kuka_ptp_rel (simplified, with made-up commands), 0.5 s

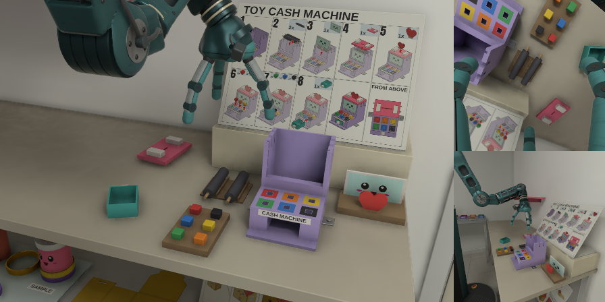R joints -39 19 94 -42 -107 -106, 434 198 196, 0 0 -100, -65 76 0, 148, tips 0 -84 153, 73 42 153, -73 42 153. Torso joints 812. Base. Camera 31 -450 456, 49 77 -42, 85 -52 3

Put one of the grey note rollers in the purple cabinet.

PTP_REL {A1 -7.25, A2 4.04, A3 -8.90, A4 -6.28, A5 0.15, A6 6.66}
GRIP(123.6)
SET_thumb({thumb_x 0.0, thumb_y 14.0, thumb_z 0.2})
SET_index({index_x -13.3, index_y -7.7, index_z 0.3})
SET_middle({middle_x 13.3, middle_y -7.7, middle_z 0.3})
